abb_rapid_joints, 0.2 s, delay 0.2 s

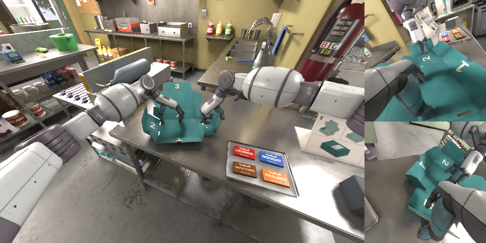R joints 110 41 -96 86 103 -69 -51, 756 -174 45, 1 -30 -96, -3 95 -30, 19, tips 24 27 133, 26 78 135, 9 54 93. L joints 88 29 -62 70 100 -76 -47, 795 65 25, -19 -6 -98, -14 99 -4, 84, tips 22 -6 154, 29 -109 155, 6 -110 155. Torso joints 472. Base. Head 0 42. Camera 201 -1 550, 74 0 -67, 0 -100 0
T_ROB_R: MoveAbsJ [109.8,41.1,-95.5,85.5,103.1,-68.7,-51.3], vmax, fine, tool0;
T_ROB_R: g_MoveTo 19.3;
T_ROB_R: Set_thumb [24.4,26.5,133.3];
T_ROB_R: Set_index [26.1,78.5,135.4];
T_ROB_R: Set_middle [8.6,54.1,93.3];
T_ROB_L: MoveAbsJ [87.7,29.0,-61.9,69.7,99.9,-76.3,-47.4], vmax, fine, tool0;
T_ROB_L: g_MoveTo 83.6;
T_ROB_L: Set_thumb [21.8,-5.6,153.6];
T_ROB_L: Set_index [29.4,-108.8,154.6];
T_ROB_L: Set_middle [5.6,-110.2,154.5];
Set_torso [472.1];
Set_base [0.0,0.0,0.0];
Set_head [0.1,42.0];

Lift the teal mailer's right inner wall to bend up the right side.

T_ROB_R: MoveAbsJ [113.5,32.4,-100.9,84.7,94.5,-74.4,-40.5], vmax, fine, tool0;
T_ROB_R: g_MoveTo 15.0;
T_ROB_R: Set_thumb [24.4,27.1,132.9];
T_ROB_R: Set_index [26.8,70.3,135.4];
T_ROB_R: Set_middle [8.6,54.1,93.4];
T_ROB_L: MoveAbsJ [87.5,28.5,-62.4,68.6,99.8,-76.6,-47.9], vmax, fine, tool0;
T_ROB_L: g_MoveTo 81.8;
T_ROB_L: Set_thumb [19.9,-8.7,153.5];
T_ROB_L: Set_middle [5.7,-112.9,156.5];
Set_base [0.1,0.1,0.0];
